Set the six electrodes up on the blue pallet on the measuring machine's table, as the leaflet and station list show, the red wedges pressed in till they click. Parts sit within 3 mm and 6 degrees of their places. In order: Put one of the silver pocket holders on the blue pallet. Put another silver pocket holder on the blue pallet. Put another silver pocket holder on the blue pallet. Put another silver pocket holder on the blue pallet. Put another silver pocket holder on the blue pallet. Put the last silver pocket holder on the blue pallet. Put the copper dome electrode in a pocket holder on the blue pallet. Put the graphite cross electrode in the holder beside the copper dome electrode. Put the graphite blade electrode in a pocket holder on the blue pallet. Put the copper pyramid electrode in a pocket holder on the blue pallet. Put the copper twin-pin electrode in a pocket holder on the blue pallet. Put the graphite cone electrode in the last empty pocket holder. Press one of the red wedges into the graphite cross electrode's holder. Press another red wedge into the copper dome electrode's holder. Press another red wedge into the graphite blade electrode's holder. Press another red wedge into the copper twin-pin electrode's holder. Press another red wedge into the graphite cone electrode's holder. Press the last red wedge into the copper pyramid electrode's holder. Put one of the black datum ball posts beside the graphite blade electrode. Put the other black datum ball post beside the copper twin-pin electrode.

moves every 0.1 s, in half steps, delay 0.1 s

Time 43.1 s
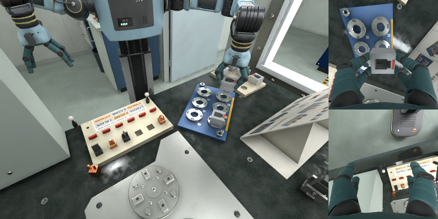C545 R396573384500600500595500530112t519434631i519566631m481566631r481434631e341522438 L563593382500600499589499455045t519529630i519469631m481469631r481530631e576545458

L496496501500494500500
hold
hold
hold
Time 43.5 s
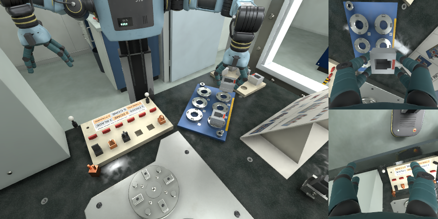C545 R396573384500600500595500530112t519434631i519566631m481566631r481434631e341522438 L562592381500600500592500461045t519530630i519469631m481469631r481530631e575545456

hold
hold
L501498504
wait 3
L500518502
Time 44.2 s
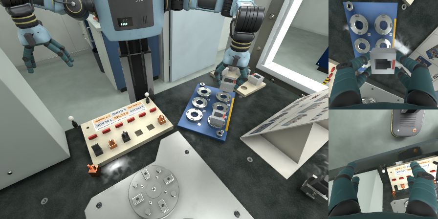C545 R396573384500600500595500530112t519434631i519566631m481566631r481434631e341522438 L563593381500600500592500460045t519530630i519469631m481469631r481530631e576545457

L500542502
L500576502e497522496
L498594502e498526498
L498590502
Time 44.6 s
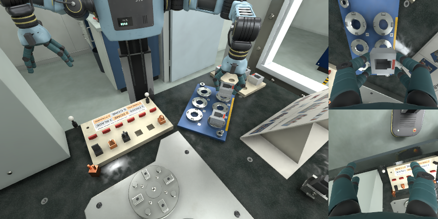C545 R396573384500600500595500530112t519434631i519566631m481566631r481434631e341522438 L563601381500600500592500460045t519530630i519469631m481469631r481530631e575547457

L501570504
L501540504
L501518504
L498504502
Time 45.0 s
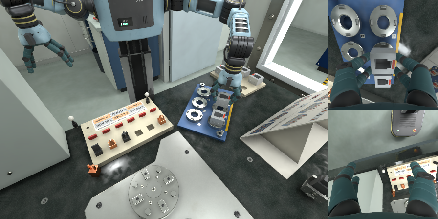C545 R396573384500600500595500530112t519434631i519566631m481566631r481434631e341522438 L563613381500600500592500460045t519530630i519469631m481469631r481530631e575551457

hold
hold
hold
L500504500
L500510500498500502500
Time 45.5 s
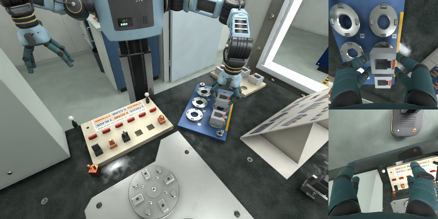C545 R396573384500600500595500530112t519434631i519566631m481566631r481434631e341522438 L563614381500600500592500460045t519530630i519469631m481469631r481530631e575552457

L500516500
L498518502
L498520502
L498520502
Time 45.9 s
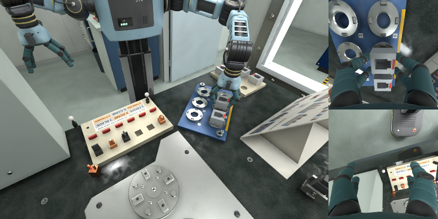C545 R396573384500600500595500530112t519434631i519566631m481566631r481434631e341522438 L563617381499600499592501460045t519530630i519469631m481469631r481530631e575553456

L500516502
L500510502
L500506502
hold
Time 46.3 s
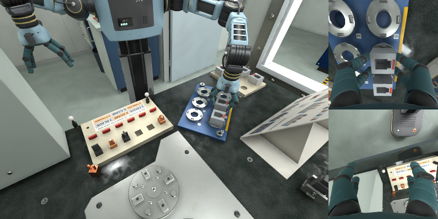C545 R396573384500600500595500530112t519434631i519566631m481566631r481434631e341522438 L563620380499600499592501460045t519530630i519469631m481469631r481530631e574554456

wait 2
Lt500486497i500525492m500524492r500477493
Lt500495499i500509498m500509498r500492498
Lt500501500i500499500m500499500r500501500
Lt500503500i500497500m500497500r500503500
Lt500505500i500495500m500495500r500505500
Lt500507500i500494500m500494500r500506500
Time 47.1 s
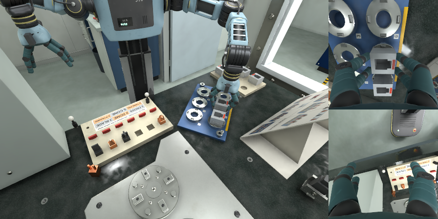C545 R396573384500600500595500530112t519434631i519566631m481566631r481434631e341522438 L563620380499600499592500460049t519532630i519467631m481467631r481532631e574554456

hold
Lt500503500i500498500m500498500
hold
hold
L503462504
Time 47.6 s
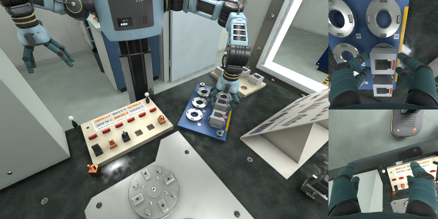C545 R396573384500600500595500530112t519434631i519566631m481566631r481434631e341522438 L562621381499600499592501460060t519538630i519462631m481462631r481538631e574554456

L510428510500496500500
L536416534500482500500
L566434564500468500500
L597464591502454500500
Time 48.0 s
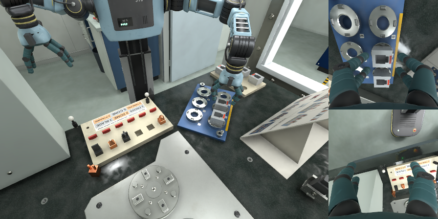C545 R396573384500600500595500530112t519434631i519566631m481566631r481434631e341522438 L565611382499600499593500463060t519538630i519462631m481462631r481538631e576551459

L618488607502444500500
L628508616502440500500
L630518617502438500500
L628524618502438500500
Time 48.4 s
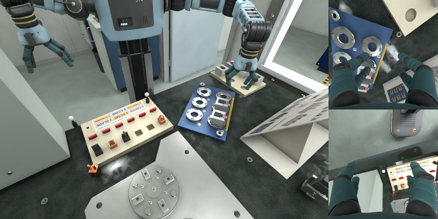C545 R396573385500600500595500530112t519434631i519566631m481566631r481434631e341522438 L583607399500600499600500494060t519538630i519462631m481462631r481538631e583549476

L628524618502438500500
L626524618502438500500
L621520613502440500500
L597514591502450498500
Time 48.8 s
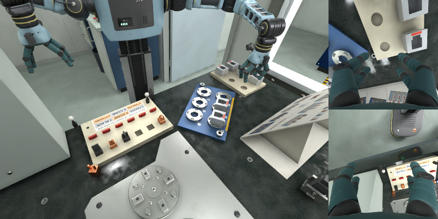C545 R396573385500600500595500530112t519434631i519566631m481566631r481434631e341522438 L606612419500600499595501531060t519538630i519462631m481462631r481538631e585548493

L570508565502466498500
L539502536502482498500
L517500517
hold
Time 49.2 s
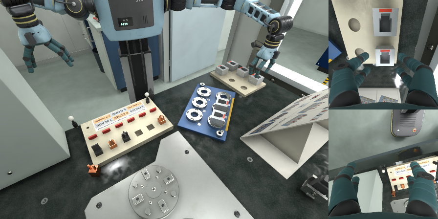C545 R396573385500600500595500530112t519434631i519566631m481566631r481434631e341522438 L621614433500600500584500553060t519538630i519462631m481462631r481538631e584547499

hold
hold
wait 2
L496498501
hold
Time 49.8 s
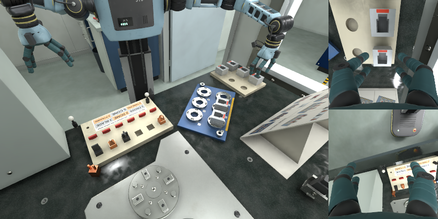C545 R396573385500600500595500530112t519434631i519566631m481566631r481434631e341522438 L622614433500600500584500554060t519538630i519462631m481462631r481538631e584547499

hold
hold
L498508500500498500500
L498518498
L498530498
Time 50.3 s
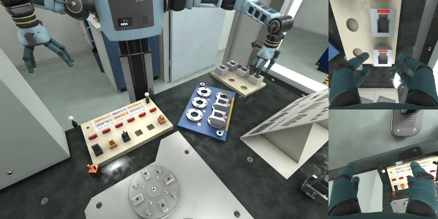C545 R396573385500600500595500530112t519434631i519566631m481566631r481434631e341522438 L621614433500600500584500554060t519538630i519462631m481462631r481538631e584547499

L498536498
L498534500
L498528502
L498516502
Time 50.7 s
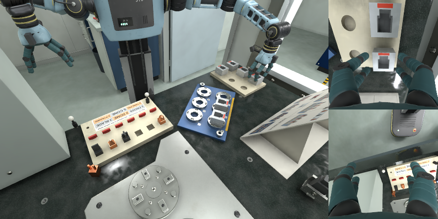C545 R396573385500600500595500530112t519434631i519566631m481566631r481434631e341522438 L621620432500600500584500555060t519538630i519462631m481462631r481538631e584548497

hold
hold
Lt500494500i500506500m500506500r500494500
Lt500488500i500512500m500512500r500488500
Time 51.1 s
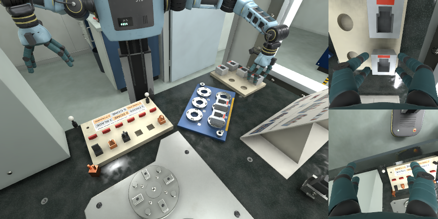C545 R396573385500600500595500530112t519434631i519566631m481566631r481434631e341522438 L621623432500600500584500555060t519538630i519462631m481462631r481538631e584549497

Lt500488500i500512500m500512500r500488500
Lt500496500i500507499m500507499r500493499
Lt500490498i500518496m500518496r500482496
Lt500482495i500530490m500530490r500471491
Lt500480494i500532489m500532489r500469489
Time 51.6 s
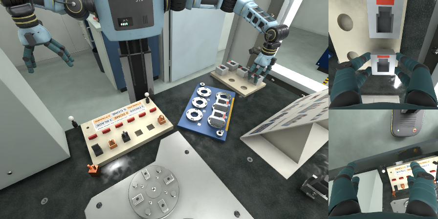C545 R396573385500600500595500530112t519434631i519566631m481566631r481434631e341522438 L621623432500600500584500555046t519531631i519469631m481469631r481531631e584549497

Li500531489
hold
hold
L498462500
L496430499500504502500
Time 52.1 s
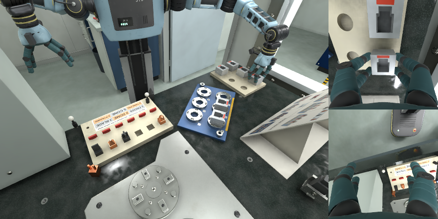C545 R396573385500600500595500530112t519434631i519566631m481566631r481434631e341522438 L621623432500600500584500555045t519530630i519469631m481469631r481530631e584549497

L484422493498522500500
L467440483498544500500
L444466469500576500500
L427484456500602500500
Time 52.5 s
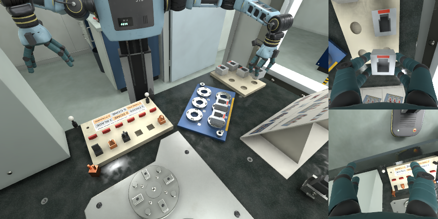C545 R396573385500600500595500530112t519434631i519566631m481566631r481434631e341522438 L618611431500600499592500540045t519530630i519469631m481469631r481530631e584547499

L418494447500620500500e504500475
L413496446500624500500e505498471
L411496446500626500500
L412496448500626500500
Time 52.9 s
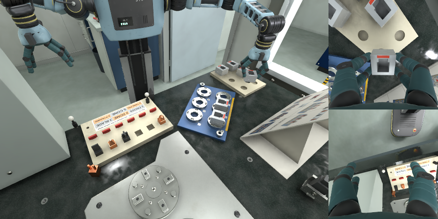C545 R396573384500600500595500530112t519434631i519566631m481566631r481434631e341522438 L604610421500600500595500470045t519530630i519469631m481469631r481530631e585547496

L412496448500626502500
L412498448498626502500
L411498446498626502500
L414498448498624500500
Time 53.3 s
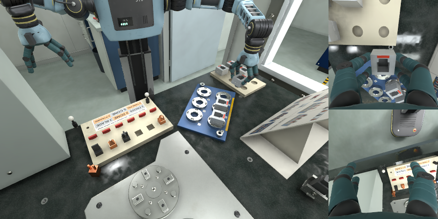C545 R396573384500600500595500530112t519434631i519566631m481566631r481434631e341522438 L588610412500600500547500411045t519530630i519469631m481469631r481530631e585548489

L416498450498620500500
L425500454498610500500e492500444
L444508467498582500500e493502459
L466518482500552500500
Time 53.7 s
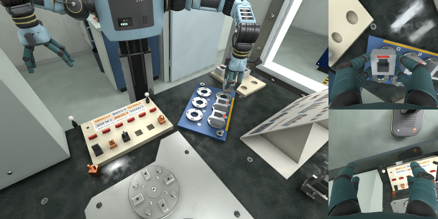C545 R396573384500600500595500530112t519434631i519566631m481566631r481434631e341522438 L574611402500600500477499403045t519530630i519469631m481469631r481530631e584549480

L484518493500524500500
L494510499
hold
hold
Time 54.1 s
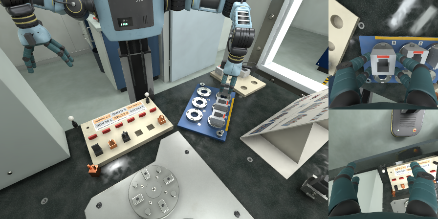C545 R396573384500600500595500530112t519434631i519566631m481566631r481434631e341522438 L571614401500600500461500408045t519530630i519469631m481469631r481530631e583550476

hold
L500504500500502500500
L500510500500504500500
L500516500
L500518500500502500500
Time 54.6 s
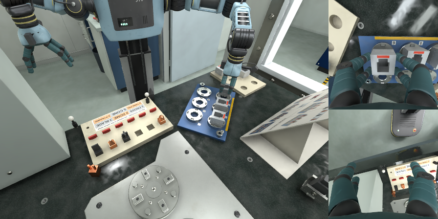C545 R396573384500600500595500530112t519434631i519566631m481566631r481434631e341522438 L571615400500600500460500408045t519530630i519469631m481469631r481530631e583550476

L500520502
L498520502
L498518502
L500514500
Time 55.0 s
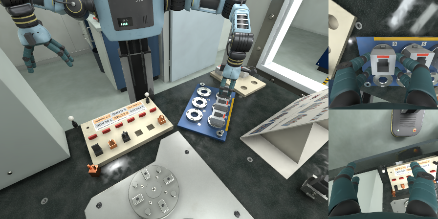C545 R396573385500600500595500530112t519434631i519566631m481566631r481434631e341522438 L571618400500600500460500408045t519530630i519469631m481469631r481530631e583551475

hold
L498502500
hold
hold
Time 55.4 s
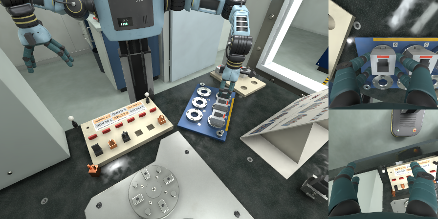C545 R396573385500600500595500530112t519434631i519566631m481566631r481434631e341522438 L571620400500600500460500408045t519530630i519469631m481469631r481530630e582552475

Lt500491498i500517496m500517496r500484496
Lt500501500i500501500m500500501r500501500
Lt500502500i500498500m500498500r500502500
Lt500504500i500496500m500496500r500504500
Lt500506500i500495500m500495499r500506500
L500500502t500506501i500495500m500495500
Li500497500m500497500
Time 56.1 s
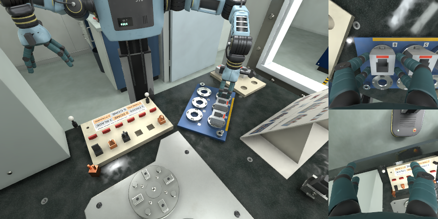C545 R396573384500600500595500530112t519434631i519566631m481566631r481434631e341522438 L571620400500600500460500409053t519534630i519465631m481465631r481534631e582552475

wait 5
L500500502
hold
L501500504
hold
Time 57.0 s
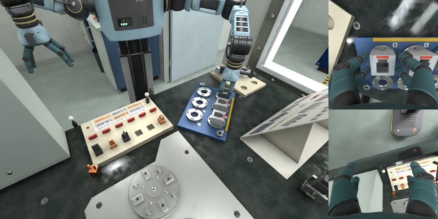C545 R396573384500600500595500530112t519434631i519566631m481566631r481434631e341522438 L571621400500600500460500409060t519538631i519462631m481462631r481537631e582552475

hold
hold
L500464502
L503432506500498500500
L519428525500486500500
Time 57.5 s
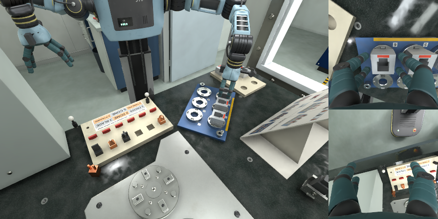C545 R396573384500600500595500530112t519434631i519566631m481566631r481434631e341522438 L571617400500600500460500408060t519538631i519462631m481462631r481537631e583552475

L538452552500470500500
L569482592502450502500
L594500622502432500500
L608512642502422500500
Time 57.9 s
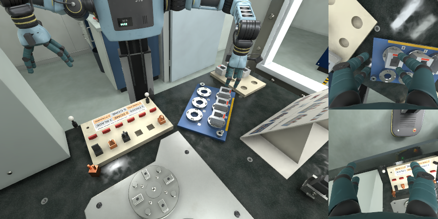C545 R396573384500600500595500530112t519434631i519566631m481566631r481434631e341522438 L579610411500600500479499402060t519538631i519462631m481462631r481537631e584548485

L611518647500418500500
L611518645500418500500
L605516638502420500500
L585512613502434500500
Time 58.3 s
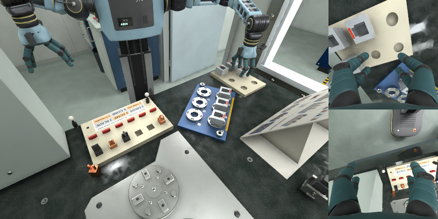C545 R396573385500600500595500530112t519434631i519566631m481566631r481434631e341522438 L599613436499600499529499404060t519538631i519462631m481462631r481537631e583544508

L561508583502452500500
L535502547502474498500
L516500522
hold
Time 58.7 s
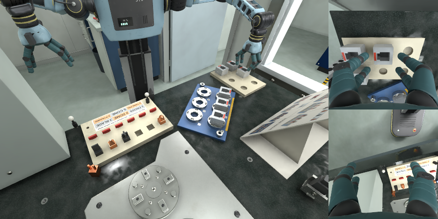C545 R396573385500600500595500530112t519434631i519566631m481566631r481434631e341522438 L610614450500600500554500416060t519538631i519462631m481462631r481537631e579542517

hold
L498498500500500500500
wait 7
L498508502
L500520502
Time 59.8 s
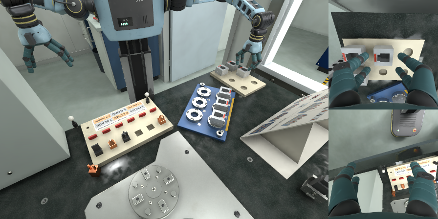C545 R396573385500600500595500530112t519434631i519566631m481566631r481434631e341522438 L610614450500600500554500416060t519538631i519462631m481462631r481537631e579541518

L500530502
L500536502
L498534500
L498528502
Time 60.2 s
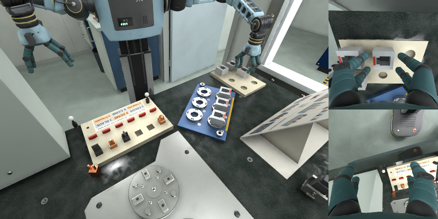C545 R396573385500600500595500530112t519434631i519566631m481566631r481434631e341522438 L610619450500600500554500416060t519538631i519462631m481462631r481537631e580542516

L498516502
hold
hold
Lt500494500i500506500m500506500r500494500
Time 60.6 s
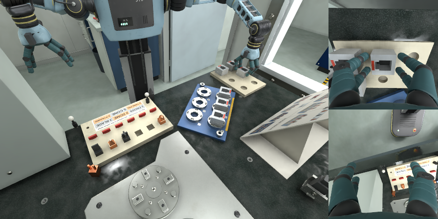C545 R396573385500600500595500530112t519434631i519566631m481566631r481434631e341522438 L610623450500600500554500416060t519538631i519462631m481462631r481537631e580542515

Lt500488500i500512500m500512500r500488501
Lt500488500i500512500m500512500
Lt500497500i500505500m500505500r500495500
Lt500491497i500516496m500516496r500484496
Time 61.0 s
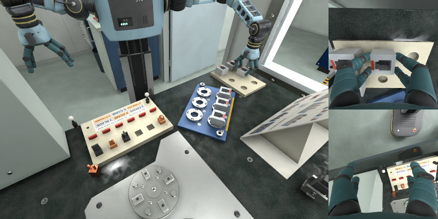C545 R396573385500600500595500530112t519434631i519566631m481566631r481434631e341522438 L610623450500600500554500416046t519531631i519469631m481468631r481531631e580542515

Lt500483495i500529491m500529491r500472491
Lt500479493i500533488m500533488r500467488
Lt500480494r500468488
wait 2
L498484502
L498468502e498502511
L498442500e495502517
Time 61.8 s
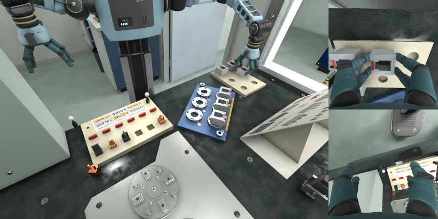C545 R396573385500600500595500530112t519434631i519566631m481566631r481434631e341522438 L610622450500600500554500416045t519530630i519469631m481469631r481530631e580542516

L493420495500504500500
L471412475500524500500
L447416450500548500500
L415440417502580500500
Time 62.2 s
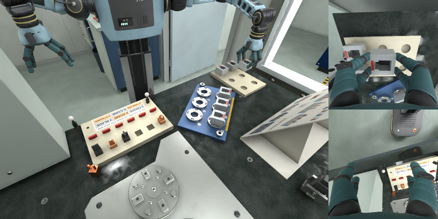C545 R396573385500600500595500530112t519434631i519566631m481566631r481434631e341522438 L608609447500600500548499412045t519530630i519469631m481469631r481530631e579542518

L390462391502602500500
L375484378502614502500
L370492374500618502500
L370496374498620502500
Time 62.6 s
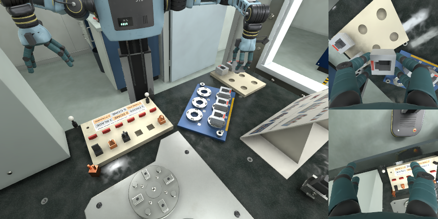C545 R396573384500600500595500530112t519434631i519566631m481566631r481434631e341522438 L589603428501600501489501401045t519530630i519469631m481469631r481530631e583544507

L370498374498620502500e505514365
L370498374498620502500
L372496374498620500500
L370496374498618500500
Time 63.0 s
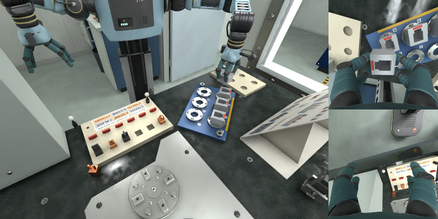C545 R396573385500600500595500530112t519434631i519566631m481566631r481434631e341522438 L567603406500600501425501434045t519530630i519469631m481469631r481530631e584547483

L370500374498618502500
L371518376498618502500
L378536381498614502500
L400554404498594500500
